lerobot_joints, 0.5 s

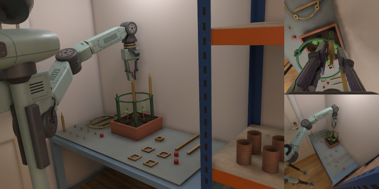R joints -28 115 88 49 72 107 98, 855 14 278, 0 -1 -100, 84 -54 0, 24. Torso joints 618. Base. Camera -314 -734 543, 83 50 -25, 50 -87 -7
{"j1.pos": -28.3, "j2.pos": 114.6, "j3.pos": 88.0, "j4.pos": 49.2, "j5.pos": 71.6, "j6.pos": 107.0, "j7.pos": 98.4, "grip.pos": 20, "t1.pos": 618.1, "forward.pos": 0.0, "left.pos": 0.0, "turn_left.pos": 0.0}

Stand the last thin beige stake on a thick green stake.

{"j1.pos": -24.3, "j2.pos": 119.8, "j3.pos": 88.0, "j4.pos": 37.1, "j5.pos": 72.2, "j6.pos": 114.3, "j7.pos": 106.8, "grip.pos": 25, "t1.pos": 618.0, "forward.pos": -0.1, "left.pos": 0.0, "turn_left.pos": 0.0}
